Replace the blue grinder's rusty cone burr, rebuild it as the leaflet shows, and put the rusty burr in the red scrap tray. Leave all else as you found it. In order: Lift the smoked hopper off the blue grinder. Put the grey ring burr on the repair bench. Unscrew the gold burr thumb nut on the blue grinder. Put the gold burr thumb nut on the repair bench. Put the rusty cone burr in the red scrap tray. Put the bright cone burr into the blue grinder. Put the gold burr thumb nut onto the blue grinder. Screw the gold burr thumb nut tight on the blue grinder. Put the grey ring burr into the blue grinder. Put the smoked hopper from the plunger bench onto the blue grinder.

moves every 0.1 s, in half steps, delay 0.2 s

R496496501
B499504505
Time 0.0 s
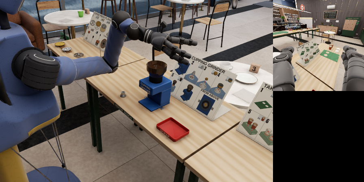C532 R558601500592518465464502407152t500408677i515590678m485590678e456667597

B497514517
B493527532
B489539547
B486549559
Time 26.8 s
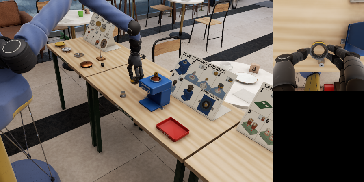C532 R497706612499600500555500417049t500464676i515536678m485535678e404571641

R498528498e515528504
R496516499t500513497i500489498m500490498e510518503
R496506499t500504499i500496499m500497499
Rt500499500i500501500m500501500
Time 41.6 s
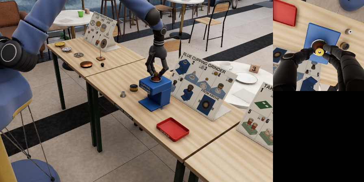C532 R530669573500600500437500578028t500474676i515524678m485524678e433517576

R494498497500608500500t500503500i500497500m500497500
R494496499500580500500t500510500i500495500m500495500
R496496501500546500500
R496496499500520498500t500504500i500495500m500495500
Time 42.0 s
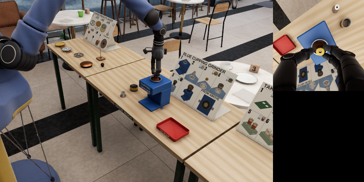C532 R530669573500600500505500600023t500477676i515522678m485523678e435512564

Rt500502499i500497499m500498499
R498496500500500500500t500508496i500492497m500492497
Rt500513494i500490496m500489496
hold
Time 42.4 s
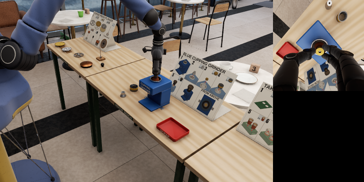C532 R530669573500600500514500599017t500481676i515520678m485520678e435512563

R498496498500494500500t500515494i500488496m500489496
R498496498500458500500t500515494i500487496m500488496
R500496500500418500500t500516494e504522544
R500496500500394500500t500516493i500486495m500487496
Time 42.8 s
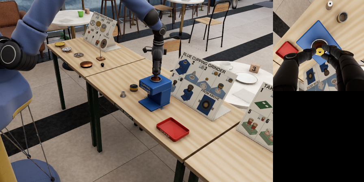C532 R530669573500600500502500600015t500482676i515520678m485519678e435513565

R498496500500390500500t500518492i500485494m500487495
R498496500498390498500e502532558
R498496500498390498500i500486495
R496496501500390500500
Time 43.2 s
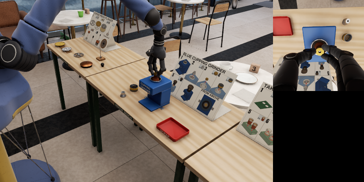C532 R531669573500600500430500572014t500482676i515519678m485518677e433517577

R496496501500390502500
R496496501500392500500
R494496501500394500500e506540548
R494496501500394500500
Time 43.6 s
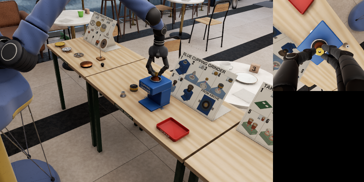C532 R531669574500600500400500499014t500482676i515519678m485518677e431524589

R494496499500394500500
R494496499500396500500e510542541
R494496499498396500500
R494496499498394500500e511544537
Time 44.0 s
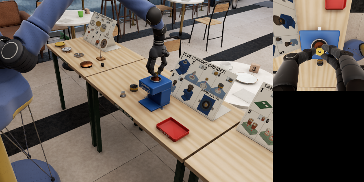C532 R531669575500600500430500429014t500482676i515519678m485518677e430532600

R494496499500396500500
R494496497500398500500
R494498497500398500500e514544528
R494498497500400502500
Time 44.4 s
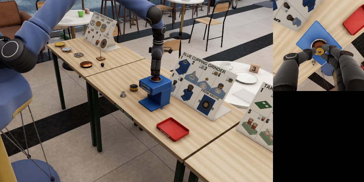C532 R530669575500600500499500400014t500482676i515519678m485518677e430540608

R496496497500400502500
R496498497500398500500e513544522
R496498497500400500500
R496496497500400500500
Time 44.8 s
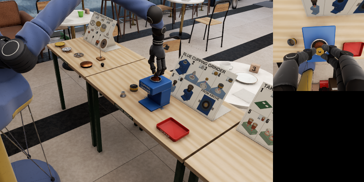C532 R529669574500600500567500426014t500482676i515519678m485518677e430548614

R497498496500400500500e515540518
R497498496500400500500
R497496496500398500500e516536512
R497498496500400500500
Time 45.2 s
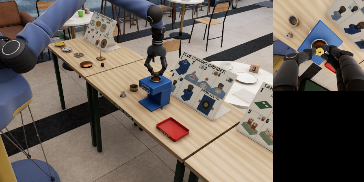C532 R529669574500600500600500491014t500482676i515519678m485518677e431556619

R498498498500424500500t500509496i500492497m500494498e515524504
Rt500499500i500499500m500499500e511500492
R496496501500510500500t500499500i500502500m500501500e505470477
R496496501500546500500t500498500i500503500m500503500e504462471
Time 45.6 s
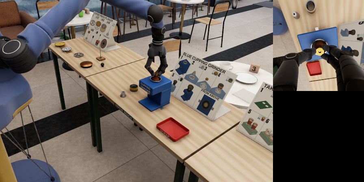C532 R529669573500600500591500542016t500481676i515519678m485519677e431559621

R496498503500566500500t500497500i500504500m500504500
R498498502500578500500i500504500e505476479
R496496501500588500500i500502500
R498494498500598500500m500501500e506468471
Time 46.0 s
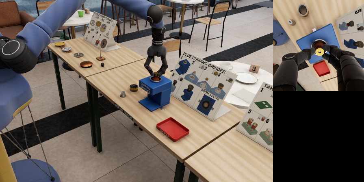C532 R529669574500600500600500501023t500478676i515523678m485523678e430551617

R498496500500602500500t500498500
R498496500500602498500e506466469
R498496502500602498500t500497500
R500494502500602498500
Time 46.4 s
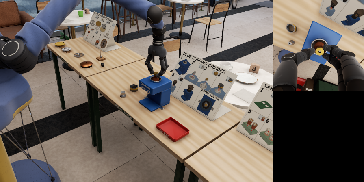C532 R529669574499600500575500433026t500476676i515524678m485524678e430543611

R500496500500602500500e511470462
R500496500502604500500
R500496498500602498500
R502496498500594498500e509486477
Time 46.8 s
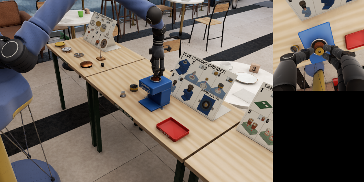C532 R530669575499600500508500400028t500474676i515524678m485524678e430535603

R500496500500586498500
R500496498500588500500
R500494498500594500500
R499494496500602498500e514472454
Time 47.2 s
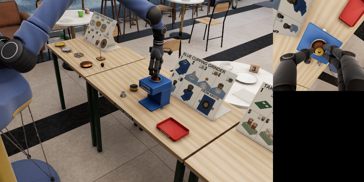C532 R530669575500600500443500418028t500474676i515524678m485524678e431530597

R497496496500606498500
R497496494502606500500
R497496496502606500500
R497496496500606500500e517478445
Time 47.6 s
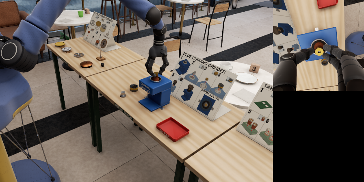C532 R531669574500600500402500480028t500474676i515524678m485524678e432523587

R497496494500608500500
R496496497500608498500
R496496497500610498500e518482441
R496496499500612500500
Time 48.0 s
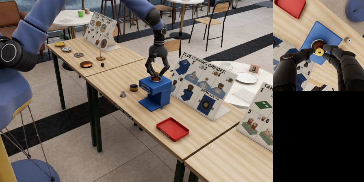C532 R531669573500600500417500556028t500474676i515524678m485524678e433517575

R496494497500612500500
R494496497500610500500
R494496499500592500500t500507500i500495500m500492500
R494496499500560500500t500510500m500491500e513506490
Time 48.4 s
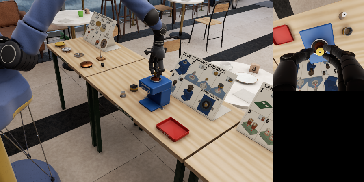C532 R530669573500600500485500599028t500474676i515524678m485524678e435512562

R496496499500528498500t500506500m500496500e506512517
R496496501500510498500t500504501i500501500m500502500
R498498498t500505498i500495499m500494498
Rt500511495i500491497m500489496
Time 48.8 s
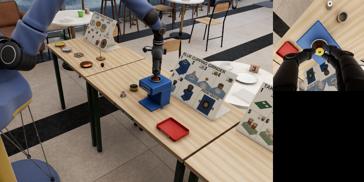C532 R530669573500600500514500599018t500480677i515521678m485521679e435511562

Rt500512494i500489496m500486495
Rm500488496
R498496498500492500500t500512495i500489496m500488496
R498496498500456500500i500490497
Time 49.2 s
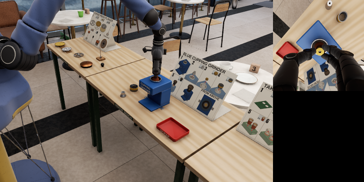C532 R530669573500600500514500599015t500482676i515520678m485519678e435512561

R500496498498414500500
R500496500498394500500t500513495i500489496m500488496
R498496502500390500500t500515494i500487496m500487496
R498496500500390500500t500517493i500486495m500486495
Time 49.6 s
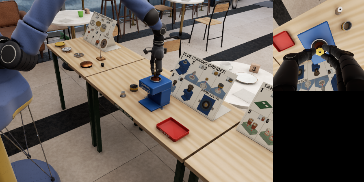C532 R530669573500600500462500593015t500482676i515519678m485518678e434515571

R498496500500390500500t500518492i500486495m500485495e505536556
R498496500498390500500
R496496501500390500500e507538552
R496496501500392500500
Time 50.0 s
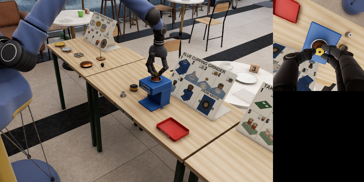C532 R531669574500600500407500536014t500482676i515519677m485518678e432521584

R496496501500394500500e508540545
R494496501498394500500
R494496501500396500500
R494496499500396500500e511542539
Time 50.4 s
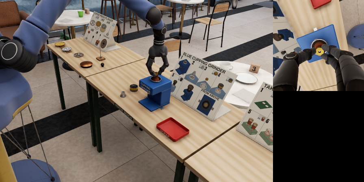C532 R531669574500600500409500459014t500481676i515519677m485517678e430528595

R494496499500396500500
R494496499500396500500
R494498499500396500500e511544535
R494496499500396500500
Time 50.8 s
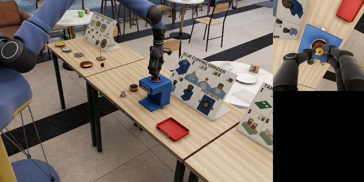C532 R530668575500600500463500407014t500481676i515519677m485517678e430536604

R494496499500398500500
R494498499500400500500e512544529
R494496497500402500500
R496496497500400500500e515540520
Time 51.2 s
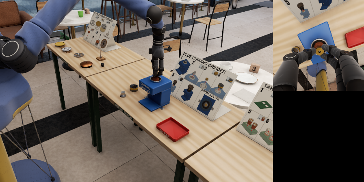C532 R530668575500600500538500407014t500481676i515519678m485517678e430544612

R496498497500398500500
R496498497500400500500
R496498497500400500500e516540516
R496498497500400500500
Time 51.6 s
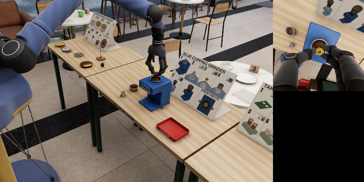C532 R529668574500600500590500457014t500482676i515519678m485517678e430552617

R496498497500400502500e516536512
R498498498498400502500m500487495
R498498498500426500500t500508497i500493498m500494498e514522502
Rt500499500i500501500m500499500e509496491
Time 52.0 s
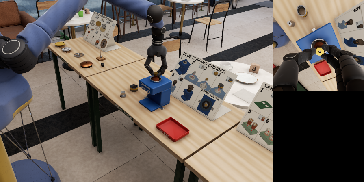C532 R529668573500600500596500529014t500482676i515519678m485518678e431559621

R496496501500514500500t500498500i500502500m500501500e505466475
R496498501500550500500t500497500i500503500m500502500
R496498501500568500500t500497500i500504500m500503500e505468475
R496498503500580500500t500497500i500504500m500503500
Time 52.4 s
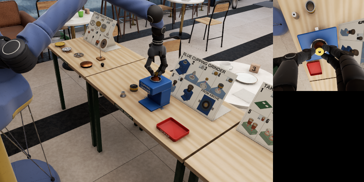C532 R529668574500600500596500527019t500479676i515521678m485520679e431554618

R496496503500592500500m500502499
R498496500500598500500i500501500e506470471
R498494500502600500500i500499500
R498494500502602498500t500499500i500499500m500502500
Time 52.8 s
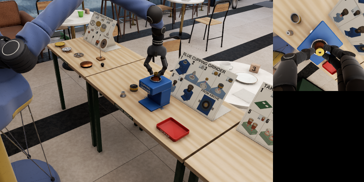C532 R529669574500600500593500464025t500476676i515524678m485523678e430547614

R500496500500602498500i500500501e506470469
R500496502500602500500t500498500i500501500m500501500
R500494500500602500500
R502496500500604498500e511470462
